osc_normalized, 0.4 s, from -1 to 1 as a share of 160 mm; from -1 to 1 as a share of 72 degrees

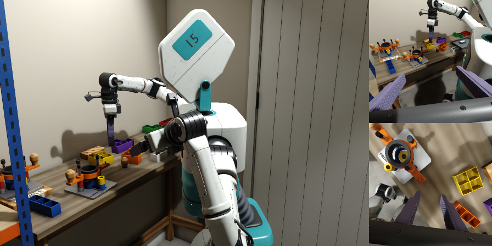R 421 -259 993, 1 0 -100, 17 -99 0, 50. L 236 232 1148, 31 -83 -46, -89 -43 17, 128. Base. Camera 234 1264 1515, -8 -96 -28, -100 8 0

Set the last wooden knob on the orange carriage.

[-0.223, -0.361, -0.108, -0.002, 0.004, 0.457, 0.22, 0.000, 0.000, 0.000, 0.000, 0.000, 0.000, -1.00, 0.000, 0.000, 0.000]
